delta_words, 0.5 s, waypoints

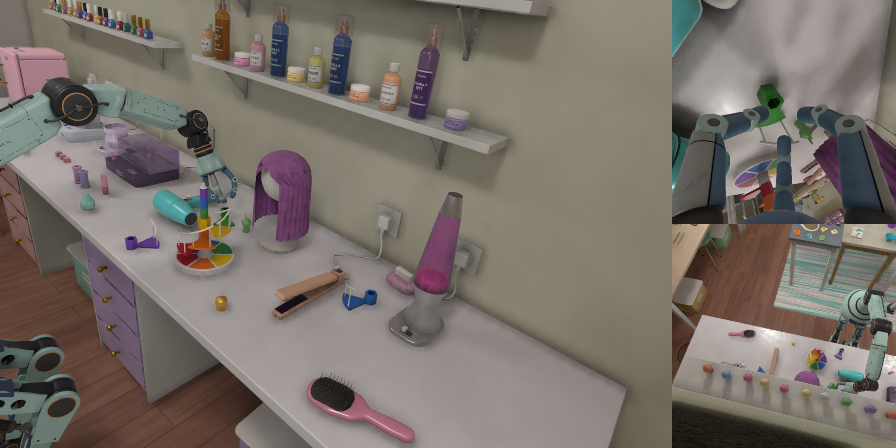R -293 622 1293, 44 88 -18, 82 -48 -32, 37, tips 0 -28 146, 22 13 145, -23 13 146. Base. Camera 693, 6 46 89, 99 -12 0

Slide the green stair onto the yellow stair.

R left 1 down 43 away 2 tipaway 0 close 19t500511501i491495501m509495501 B500500500
